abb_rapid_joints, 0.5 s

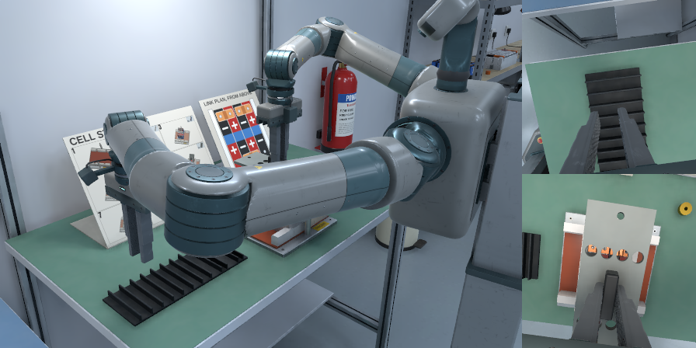R joints 109 11 -93 113 -72 84 -70, 447 49 1035, 0 0 -100, -16 -99 0, 18. L joints 117 76 -114 109 -83 90 -66, 504 500 977, 0 0 -100, 99 -14 0, 28. Torso joints 667. Base. Camera -142 1063 1510, 49 -77 -40, -84 -54 1
T_ROB_R: MoveAbsJ [109.5,11.0,-92.9,113.0,-72.0,83.6,-70.4], vmax, fine, tool0;
T_ROB_R: g_MoveTo 17.7;
T_ROB_L: MoveAbsJ [117.1,75.5,-113.6,108.7,-83.0,90.4,-66.2], vmax, fine, tool0;
T_ROB_L: g_MoveTo 27.6;
Set_torso [667.0];
Set_base [0.0,0.0,0.0];

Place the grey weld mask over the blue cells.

T_ROB_R: MoveAbsJ [107.4,10.0,-94.4,113.2,-74.7,82.0,-69.3], vmax, fine, tool0;
T_ROB_R: g_MoveTo 0.0;
T_ROB_L: MoveAbsJ [117.1,75.6,-113.6,108.7,-82.9,90.5,-66.3], vmax, fine, tool0;
Set_base [0.0,0.1,0.0];
